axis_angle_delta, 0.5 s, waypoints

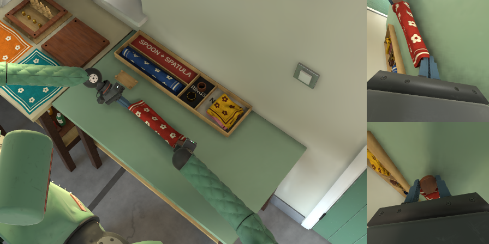R 657 -51 38, 49 35 -80, -84 -3 -54, 40. L 660 270 20, 21 -79 -58, -38 48 -79, 2. Base. Camera 16 -562 1809, 36 30 -88, 64 -77 0

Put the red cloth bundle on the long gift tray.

right position: 0.0 -0.1 0.0; rotation: 0.15 0.93 0.33 5.0; gripper: 0.0
left position: 0.0 0.1 0.0; rotation: 0.81 -0.50 0.31 0.1; gripper: 0.3
base: 0.0 0.0 0.0
